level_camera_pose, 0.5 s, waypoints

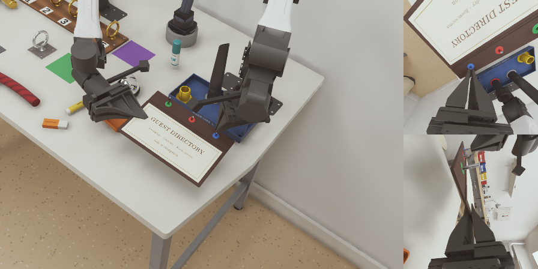R -34 774 708, 66 12 -74, 8 -99 -10, 4. L 143 757 675, -8 99 9, -21 -10 97, 5. Camera 884, 10 75 65, 99 -13 0
R492694427566512426508401490004 L536689419492599509479490597005

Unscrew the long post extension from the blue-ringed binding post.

R492695427566514427509401490000 L536689419492599508488491599020
